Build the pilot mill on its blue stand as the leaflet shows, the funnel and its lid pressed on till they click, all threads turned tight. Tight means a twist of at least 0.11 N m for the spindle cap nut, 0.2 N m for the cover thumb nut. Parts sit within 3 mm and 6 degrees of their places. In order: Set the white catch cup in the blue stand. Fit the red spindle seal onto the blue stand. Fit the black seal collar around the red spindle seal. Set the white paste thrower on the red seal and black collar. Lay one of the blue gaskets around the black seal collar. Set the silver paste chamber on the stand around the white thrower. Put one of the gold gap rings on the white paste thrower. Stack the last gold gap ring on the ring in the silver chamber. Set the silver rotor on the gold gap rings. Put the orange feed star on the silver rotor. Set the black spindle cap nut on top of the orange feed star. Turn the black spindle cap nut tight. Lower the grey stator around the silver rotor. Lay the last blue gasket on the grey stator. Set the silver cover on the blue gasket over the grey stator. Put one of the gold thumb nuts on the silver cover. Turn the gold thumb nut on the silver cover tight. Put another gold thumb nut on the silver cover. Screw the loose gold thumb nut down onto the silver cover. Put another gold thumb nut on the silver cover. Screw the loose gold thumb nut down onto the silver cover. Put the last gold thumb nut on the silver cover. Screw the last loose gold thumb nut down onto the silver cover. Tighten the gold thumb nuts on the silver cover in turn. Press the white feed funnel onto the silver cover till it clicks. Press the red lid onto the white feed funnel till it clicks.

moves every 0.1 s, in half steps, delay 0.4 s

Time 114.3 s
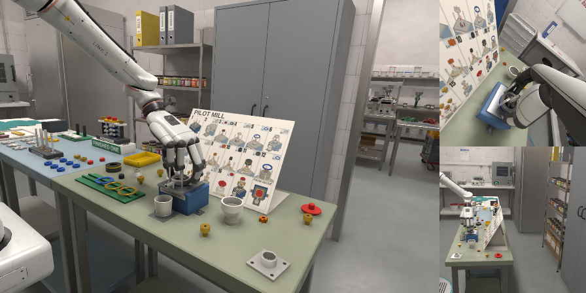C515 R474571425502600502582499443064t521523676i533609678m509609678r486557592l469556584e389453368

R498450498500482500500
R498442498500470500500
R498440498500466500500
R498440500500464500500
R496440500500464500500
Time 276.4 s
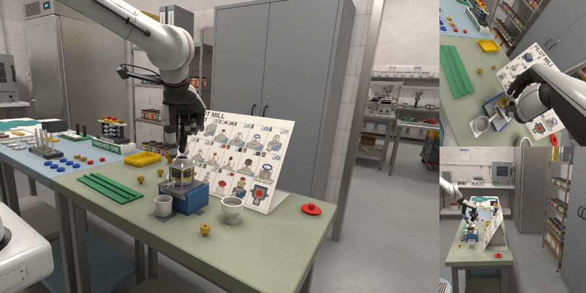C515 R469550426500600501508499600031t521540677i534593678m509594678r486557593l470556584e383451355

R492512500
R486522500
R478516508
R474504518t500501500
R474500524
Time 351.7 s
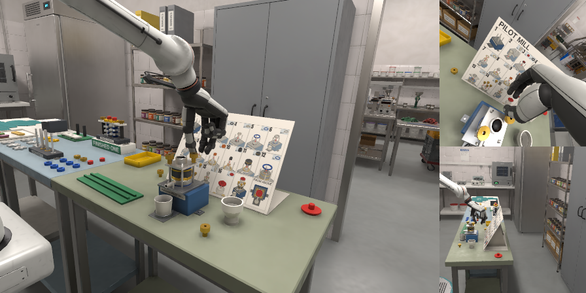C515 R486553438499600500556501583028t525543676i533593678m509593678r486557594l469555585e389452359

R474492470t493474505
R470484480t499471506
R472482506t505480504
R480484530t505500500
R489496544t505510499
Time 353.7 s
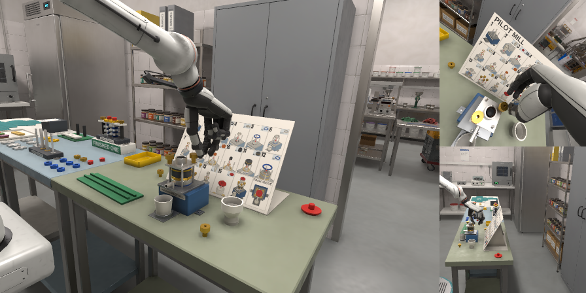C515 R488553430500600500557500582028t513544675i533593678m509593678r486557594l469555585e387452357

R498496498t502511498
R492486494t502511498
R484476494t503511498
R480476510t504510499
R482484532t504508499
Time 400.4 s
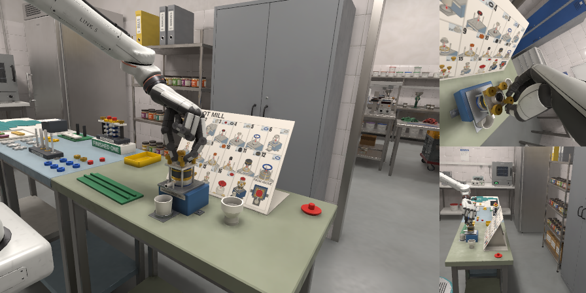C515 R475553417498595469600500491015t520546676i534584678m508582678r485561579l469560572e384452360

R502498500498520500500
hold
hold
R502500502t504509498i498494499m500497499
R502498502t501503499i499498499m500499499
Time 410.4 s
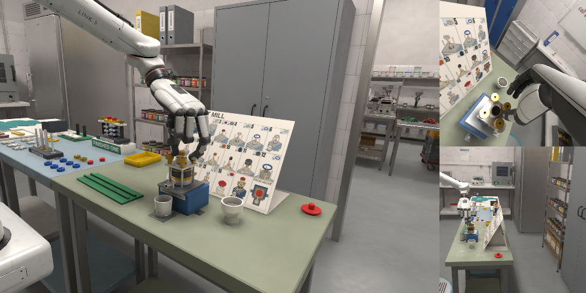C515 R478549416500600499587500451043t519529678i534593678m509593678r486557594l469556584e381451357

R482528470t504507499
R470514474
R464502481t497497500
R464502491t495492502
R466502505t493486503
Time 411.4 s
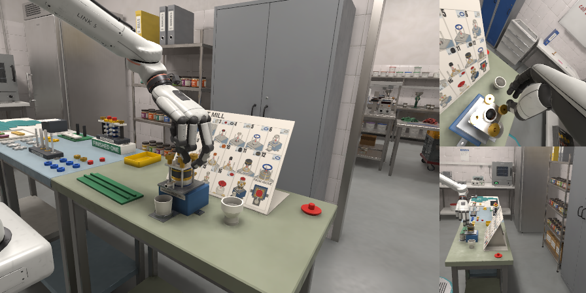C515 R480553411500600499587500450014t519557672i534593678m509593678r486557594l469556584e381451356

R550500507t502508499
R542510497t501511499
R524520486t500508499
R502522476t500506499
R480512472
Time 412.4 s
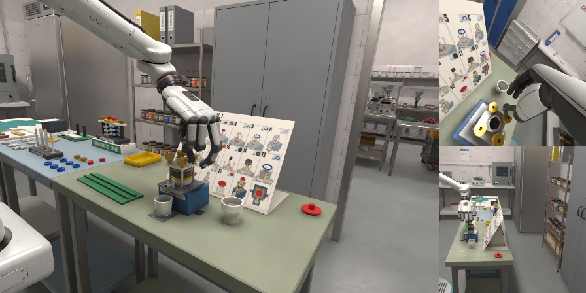C515 R485553413499600500587500451026t528545676i534593678m509593678r486557594l469556584e385452359

R468488520t488473506
R472476524t487465507
R480478524t490460508
R494492520t496475503
R504496510t505505500
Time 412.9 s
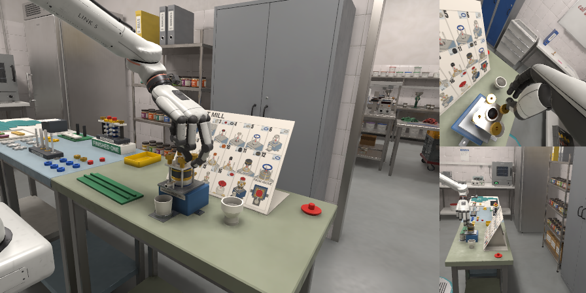C515 R480553412500600499587499450009t525563670i534593678m509593678r486557594l469556584e381451356

Rt507514499
Rt506514499
R498498498t503507499
R498496500500498500500t501504499i499499500m500499500
R498494500500490500500t501510498i499495499m499495499r500500498l501500499
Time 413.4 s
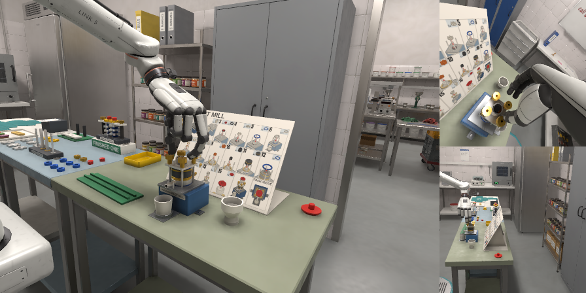C515 R477549417499600499587500451043t517529678i534593678m509593678r486557594l469556584e381451357

R496492500500478500500t500502500i500499500m500498500r500500499l501500500
R494494500500462500500t501509498i499495499m500495498r500501498l501500498
R492496502500450500500t499497500i500501500m500501500r500500501l500500501
R490498504502442498500
R490498504502440498500t499495501
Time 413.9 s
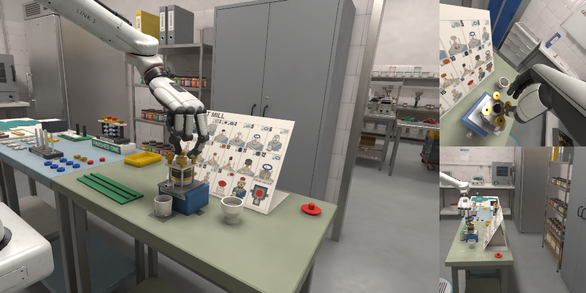C515 R477548417499600499590500456024t522544676i533590678m509590678r486557593l470556584e381451356

R490498504502438500500
R492498504502442500500
R492498502502448500500
R494498502502454500500
R494498502502458500500
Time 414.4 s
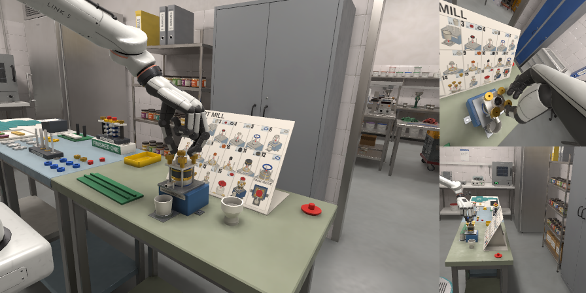C515 R475548419500600498600501505027t521542676i533591678m509591678r486557594l470556585e372452347

R494500502502460500500
R494500500502462500500
R496500500502462500500
R496498502502460500500
R494498504502460500500
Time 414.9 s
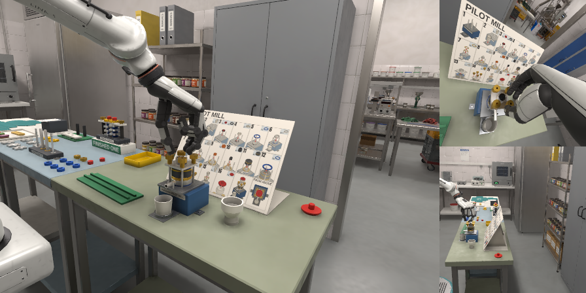C515 R473548420500600498587501550027t521542676i533591678m509591678r486557594l470556585e366452344

R494500504502456502500
R494500504500452502500
R494500504502448502500
R490500504502444502500
R490500504500440502500
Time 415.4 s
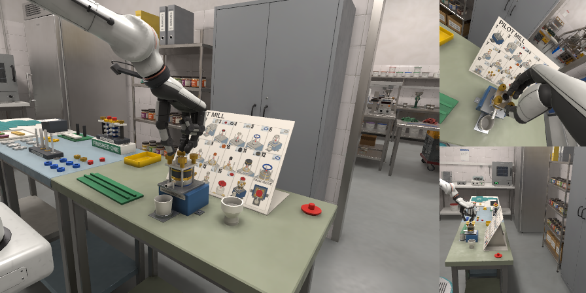C515 R471548420501600499562500578027t521542676i533591678m509591678r486557594l470556585e366452347

R492500506500438502500
R492502506500438504500
R492502504500440504500
R492500504500440504500
R490500504500440504500
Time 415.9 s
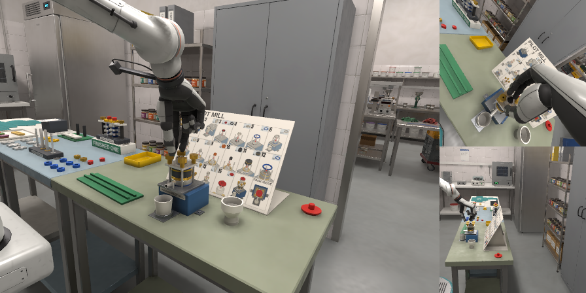C515 R469548422502600500514500599027t521542676i533591678m509591678r486557594l470556585e376451352

R490502504498440504500
R492500504498444504500
R494502504498450504500
R494512504498466502500
R496522502498482502500
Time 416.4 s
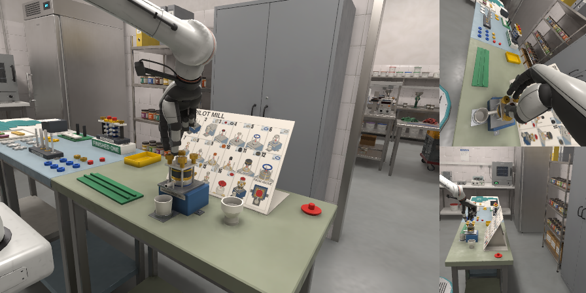C515 R467548423501600501457500590027t521542676i533591678m509591678r486557594l470556585e392452358

R496524500
R498518500500498502500t500503500i500498500m500497500
R498510498t500504500i500496500m500496500
Rm500495500
Rt500503500i500496500m500496500
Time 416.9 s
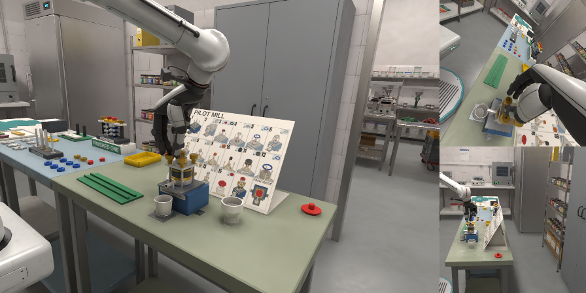C515 R466551424500600500429500571027t521542676i533591678m509591678r486557594l470556585e403455364

R500498498500502500500i500501500m500495500
R500498498500506500500t501506498i499497499m500497498r500500499l500500499
R498498498500514500500t502522493i498489497m499490495r500501496l501500497
R498498498500528500500t503528489i498485495m499486493r500500496l501501496
R498498498500538500500t503527490r500500496l501501496
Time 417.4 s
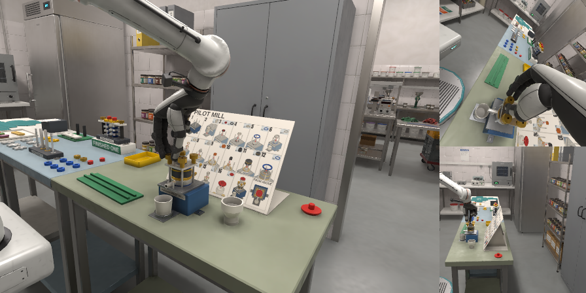C515 R466553424500600501429499571018t521547676i534587678m509586678r486557594l470556585e404456365

R498496500502540498500t505529489i497485495m500486494r500500496l501501496
R498496500502540498500t506533487i497483494m500484493r500500496l501501497
R498496500500542498500t508535485i496482493m499483492r500501496l500501497
R500496500500542498500t510538484i496482493m499481491r499501496l500501497
R500496500502540498500t511539483i496482493m499480491r499501496l500501497
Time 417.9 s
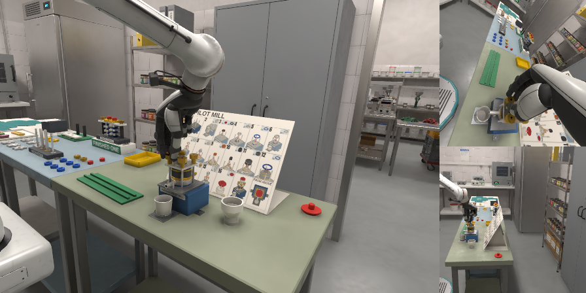C515 R466553424499600500447500585013t519550675i534585677m508584677r486557589l470557580e400454362

R500496500502534498500t513539483r500501496l500501497
R502496500500518498500t514539483m499480490r500501497l500501497
R502496500500506498500
Rt515539483r499502499
hold
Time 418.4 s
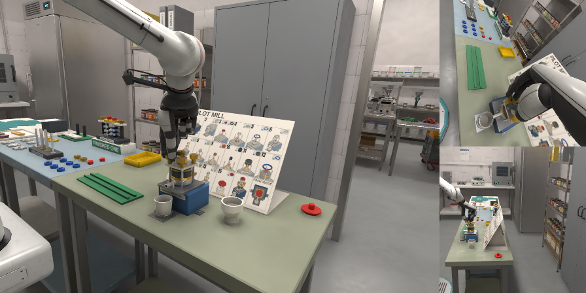C515 R465553424499600500482500598012t515550675i534583677m509585677r486558583l469558575e389452357

Rt511528489i496487495m499486493
Rt503508498i499496499m500496499r500499500
Rt500499500i500501500m500501500
Rt500499500i500501500m500501500
R500496500t500499500i500502500m500502500
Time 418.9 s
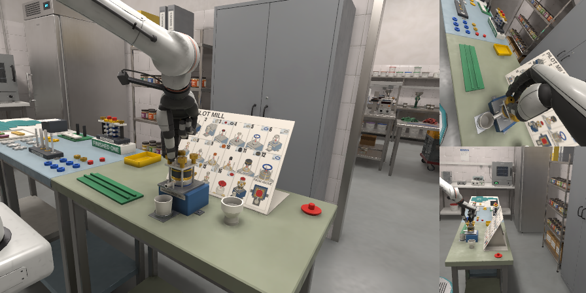C515 R465553424500600500488499599012t515550675i535583677m508584677r486560580l469559572e386452356

R500498500t500499500i500502500m500503500
Rm500503500
Rt500499499m500503500
Rm500504500
R500496500i500499500m500504501
R500492500r501500500l499500500
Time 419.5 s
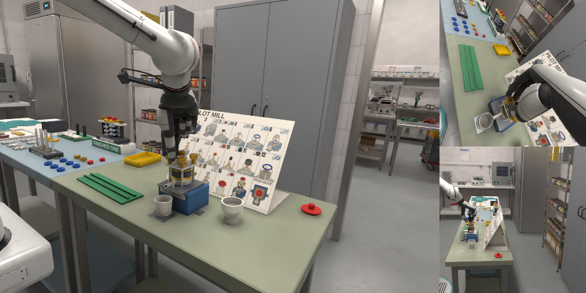C515 R465553424500600500488500599018t515547675i535587677m508586677r486559580l469559572e386451356

R500482500m500503501
R502476500t502497501i500502500m500504501r501499503l500498503
R514480502500496500500t504496501i499504500m500501500r499499506l501499505
R530488504500492500500t505497501r499499505l502498508
R548496507500488502500t504498501r499499508l501498506
R560498511500484500500l500500504
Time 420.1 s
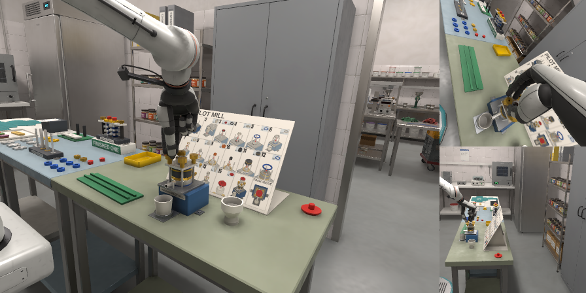C515 R466550424500600500488500599021t515546675i535586678m508591677r487559580l468559572e385451356

R560502511500486500500r500500506l500500502
R546504509500490500500r500500503l501500502
R526512502500494500500r500500502
R510520500500496498500l501499502
R502522500
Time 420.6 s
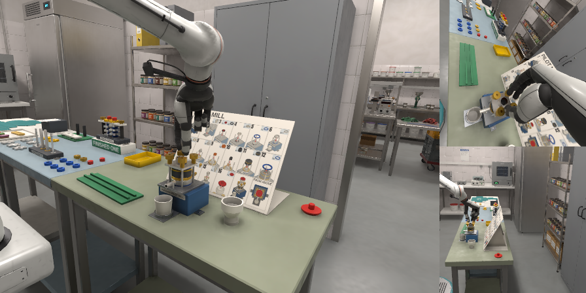C515 R477548426500600500477500597028t521542676i534590678m508591678r486557591l469557581e396453360

R498514500t500502500i500498500m500498500
R498506500t500504500i500497500m500496500
Ri500497500
Rt500504500i500496500m500496500
R498498498500502500500t500503500m500496500
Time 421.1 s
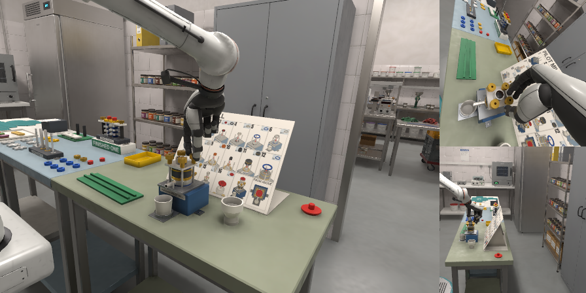C515 R483552427500600500473500596027t521542676i534590678m508591677r486557594l470556584e405456363

R498498498500506500500t500499500i499501500m500496500
R498500498500514500500m501496500
R498500498500526500500t501501500i499499500m501500500
R498498498500536500500t502519495i499490498m500493497r500501498l500500498
R496498498500540498500t504534488i498483495m499485493r500500496l501500496
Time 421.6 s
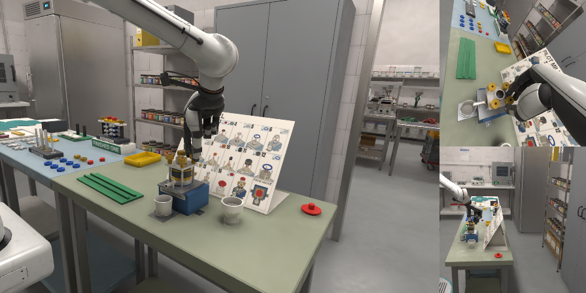C515 R483553427500600500474500597018t521546677i534586678m508585678r486557594l470555584e405456363

R496498498500542498500t505542482i497479492m498480490r500500496l501501496
R496498500502544498500r500500496l501501496
R498498500502542498500t508541482i496479492m499480490r500500496l501501497
R498496502500538498500i495479492m500483492r500501496l500501497
R498496502500532498500r500501496l500501497
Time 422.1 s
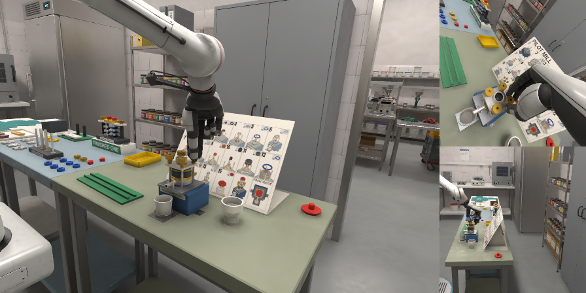C515 R482553427500600500503500600014t519549676i534585678m509583677r486557591l470556581e398454360

R498496502500520498500
Rt510541482r499501496l500501497
hold
hold
Rt507530489i497484494m500488494r500501499l500501499
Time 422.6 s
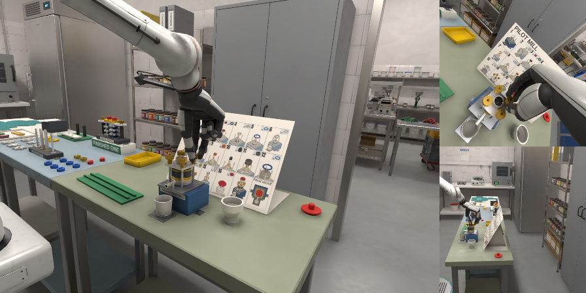C515 R482553427500600500537500593011t518550675i534584678m508581677r486558585l470558576e387452357

R498498502500498500500t502509498i499495499m500496499r500500501l500500501
R498498502500494500500t500499500i500501500m500501500
R498498502500490500500t500499500i499502500m500501500
R498498500500480500500t500499500i499502500m500502500
R498498500500466502500t500499500i500502500m500502500
R498500500500448502500t500498499i500503500m500503499
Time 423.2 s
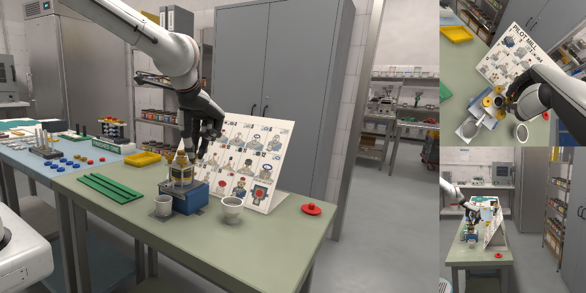C515 R482553427500600500537500593013t519549676i535584678m509581677r486559581l469559573e387452356

R500500500500434500500t500498499i500502500m500503499
R502498498500442502500i500500499
R502498498500458502500i500499500r500500502l501499501
R500500498500474502500t502500501m500501501r500499506l501498505
R498500500500484502500t503501501m501500501r500499511l501497510
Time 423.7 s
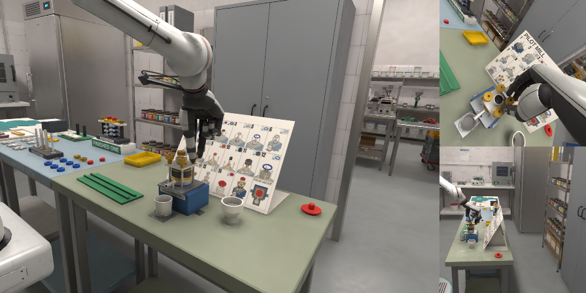C515 R482553427501600500511500599020t518545676i534588678m508585677r486558583l469559575e394453359

R498500500500492502500t503503501i499495500m501497501
R500498500500496502500t501504500m500496500
R498498498500500500500t501504500i500495500m500495500
Rt500499500i500501500m500495500
R498498498500508500500t502515496i498491497m500494497r500500498l501501498
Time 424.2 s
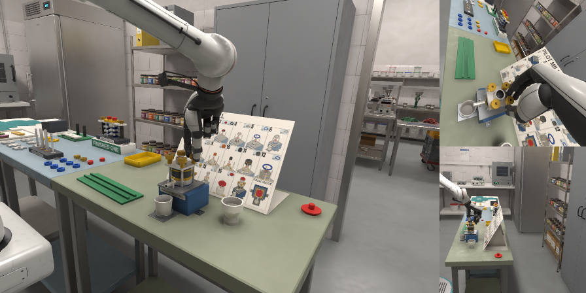C515 R482553427500600501474500597022t520544676i534588678m509588677r486557589l470556580e405456363

R498500498500514500500t504531489i497484494m499487493r500500496l501501496
R498498498500526500500t505543481i496477491m498481489r500500496
R498498498500536500500t505539483i496480492m499483491r500500496l501501496
R498498500500540500500t505532488i496482494m500486494r500500496l501501496
R498498500500540498500t506535486i496480493m500484493r500501496
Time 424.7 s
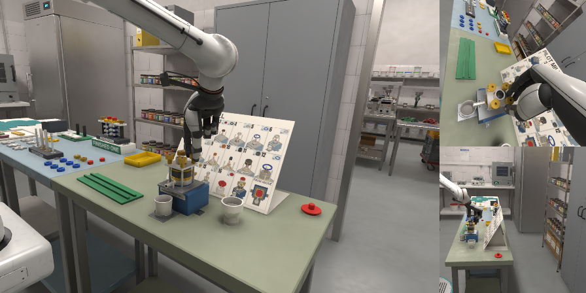C515 R483553427500600500475500597016t521546677i534585678m509583678r486557594l470555584e405456363

R498498500500542498500t507539484i496479492m499482492r500501496l500501497
R498498500500542498500t508541482i495478491m498481491r500501496l500501497
R498498500500538498500r500501496l500501497
R498498500500532498500t510541482r500501496l500501497
R498498500500520498500r499501497
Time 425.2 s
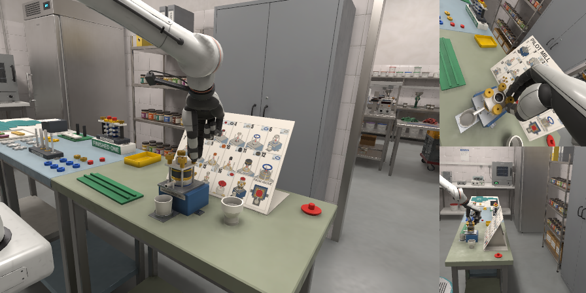C515 R482553427499600500507500600013t519549676i534584678m509583677r486557587l470557578e396453359

hold
Rt511541482r499502499
hold
Rt508532488i497483494m501487494
Rt503511497i499494498m500496498r500499500
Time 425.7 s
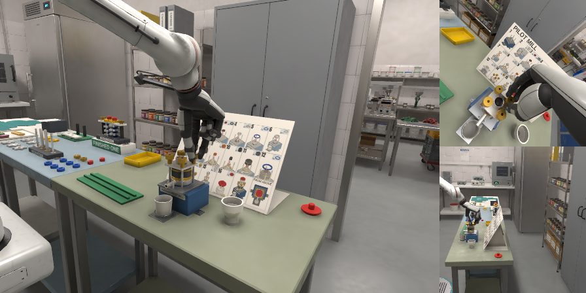C515 R482553427499600500538500593011t518549676i534583678m507581677r486559581l469559573e387452357

R500498500498498500500t500499500i500501500m500501500
R498498500498494500500
R500498500500490500500t500499500i499502500m500501500
R500498500502480500500t500499500i499502500m500502500
R500500500500466500500t500497500i500504500m500504500
R500500498500448500500t500497499
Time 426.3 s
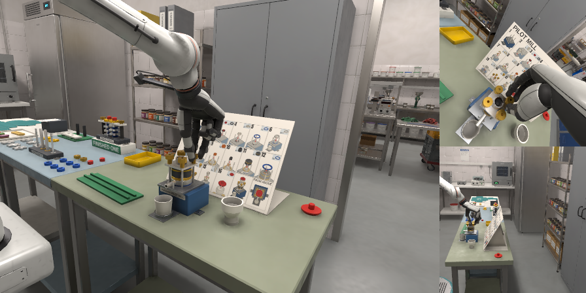C515 R482553427500600500537500593015t518547676i535585678m507582677r486559580l469559573e387452357

R500500498500434500500t500498499
R500500498500442502500t501500500r500499503l501498503
R500500500500458502500t502500501m501502501r501498509l500499505
R500500500500472502500t503501501i499500500l500499504
R500500500500484502500t503501501i499496500m502499501r500500510l500498509
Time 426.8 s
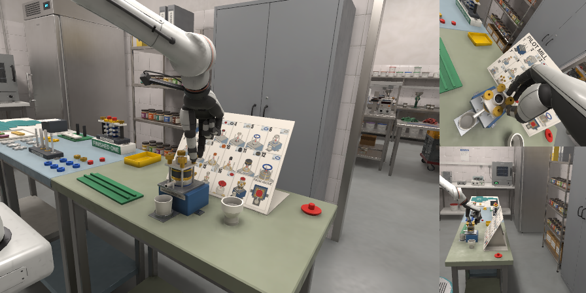C515 R482553427501600500511500599022t518544676i534589678m507586677r486559580l469559573e394453359

R498498498500492502500t502505500i500494500m501495500l501498507
R498498498t501505500i500494500m501494500l501499505
Rt500505500i500499500m500494500
Rt501508498i499494498m500496498r500500499
R498500498498506500500t503524492i497486495m499489494r500500496l500500497
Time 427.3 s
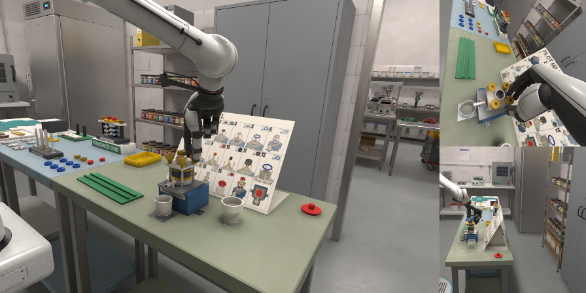C515 R483553427500600501473499596022t521544677i534588679m508587678r486557592l469556582e405456363

R498500498498514500500t504531488i497483494m499486492l501500496
R498498498500526500500i497483494r500500496l501501496
R498498500502536500500t504531488i497482494m500485493r500500496l501501496
R498498500500540498500t505532488i496481493m500484493r500500496
R498498500500542498500t506535486i496481493m499483492r500501496l500501497
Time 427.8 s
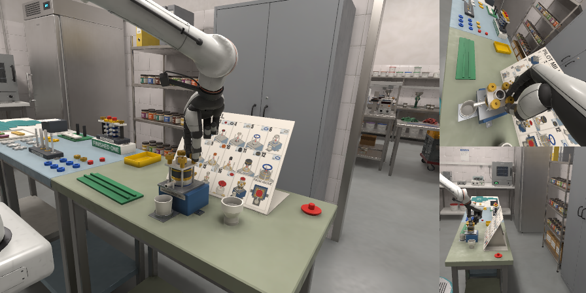C515 R482553427500600500476500597014t521548676i534585678m508583678r486557592l470556582e405456363

R498498500500542498500t508539484i495479492m498481491r499501496l500501497
R498498498500542498500t509541482m498480490r499501496l500501497
R498498500500538498500t510542481i495478491m499479490r499501496l500501497
R498498500500532498500r500501497l500501497
R500498500500518498500
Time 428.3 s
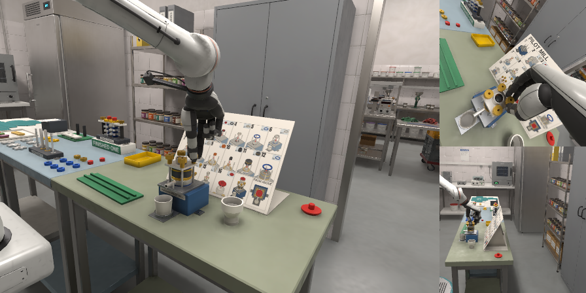C515 R482553427499600500512500599013t518549676i535583678m509583678r486558585l470557577e396453359

R500498500500506498500r500502498l500501499
hold
hold
Rt505522493i497489496m499489495
R500498500500498500500t500501500i500499500m500499500r500499501
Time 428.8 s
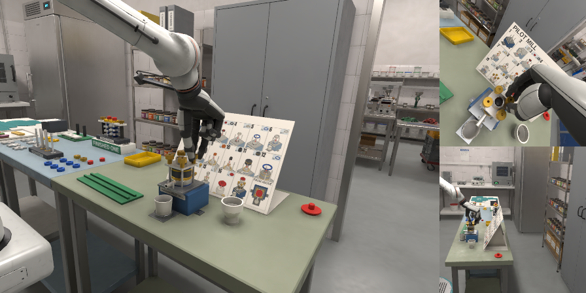C515 R482553427499600500538500593012t519549676i535583678m509583678r486559581l469559573e387452357

R500498500500494500500t500499500i500501500m500501500
R500500500500490500500t500499500i500502500m500502500
R498500500500480500500t500499499i500502499m500502499
R498498500500466500500t500499500i500503500m500503500
R500500498498448500500t502497500i499505500m500505500r500499503l500499502
R502500498498436502500t503497500r500498509l501496505
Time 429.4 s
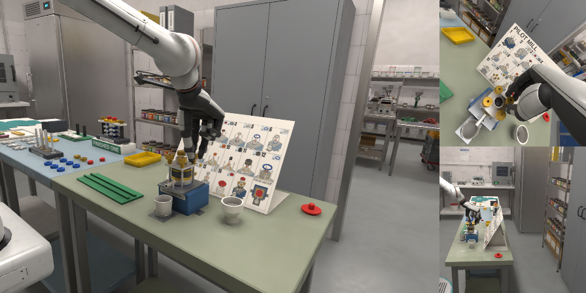C515 R482553427500600500535500594016t518546677i536584678m509584678r486559580l469560572e387452357

R502500500500444502500t502499500i499502500m500502500l501497508
R500500500502456502500i499500500r500499504l500500505
R498498498500472502500m500499500r500500503l500500504
R500500498500484502500t501503500i499497500m500497500r500500505l501499505
R498500498500490502500t501505500i500495500m500495500
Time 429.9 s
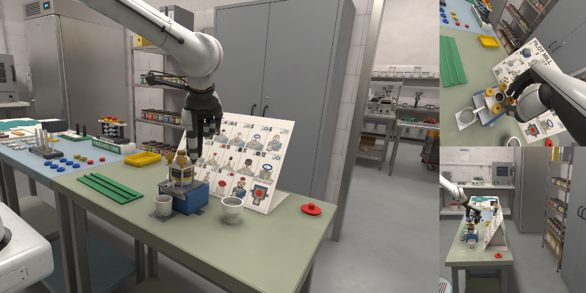C515 R482553427501600500493500600026t520543676i535590678m509590678r486557587l469557576e397454360

Ri500495500m500495500
R498498500t500501500i500499500m500495500
R498498500500502500500t501507498i499495498m500497498
R498498498500508500500t502523492i498488496m500490495r500500496l500501497
R498498498500514500500t503532488i497484494m499487493l501501496
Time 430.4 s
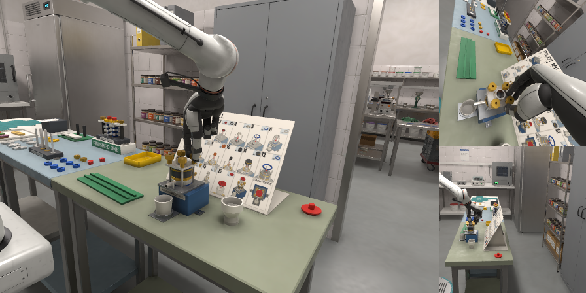C515 R483553427500600501472499596019t521546677i534587678m509586678r486557594l470555584e405456363

R498498500500526500500i497485495m499487494r500500496
R498496500500536500500t504531488i497484494m499486493r500500496l501501496
R498496500500540498500t506535486i496482494m499485493r500500496
R498496500500542498500t508537484i496482493m499483492r500501496l500501497
R500496500500542498500r500501496l500501497
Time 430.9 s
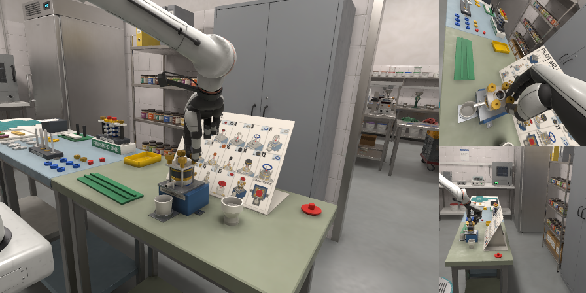C515 R482553427499600500480500598014t520549676i534584678m509583677r486557590l470556581e404455362

R500498500500540498500t509538484i496482493r499501496l500501497
R500496500500538498500t510540482i496480492m500482491r499501496l500501497
R500496500500534498500l500501497
R500496500500520498500r500502498
Rr500502498
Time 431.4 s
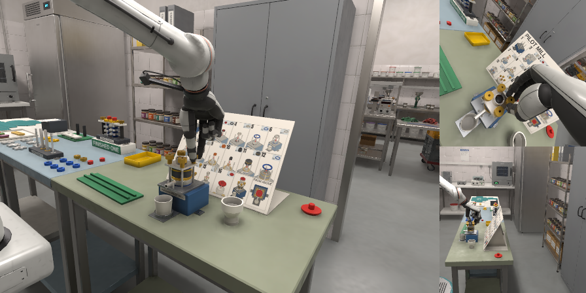C515 R482554427499600500519500598012t518549675i534583678m508583677r486558584l470558576e393453359

hold
hold
Rt506521493i498490496m500490496
Rt499500500i500499500m500499500r500500501
R500498500500496498500t500499500i500501500m500501500
R500500500500490500500t500499500i499502500m500502500
